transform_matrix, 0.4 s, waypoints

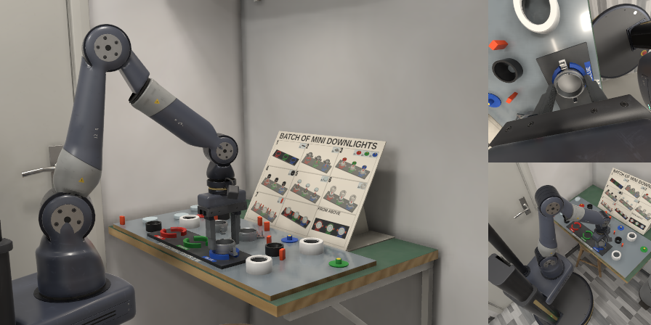R 351 -196 53, 0 0 -100, -96 26 0, 57. Base. Camera -649 -1051 453, 78 61 -16, 61 -79 -3
matrix: -0.264 -0.965 0.000 0.351 -0.965 0.264 -0.002 -0.196 0.002 0.000 -1.000 0.053; gripper: 0.057
base: 0.000 0.000 0.000

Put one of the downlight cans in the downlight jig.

matrix: -0.264 -0.965 0.000 0.350 -0.965 0.264 -0.003 -0.196 0.003 -0.001 -1.000 0.045; gripper: 0.047
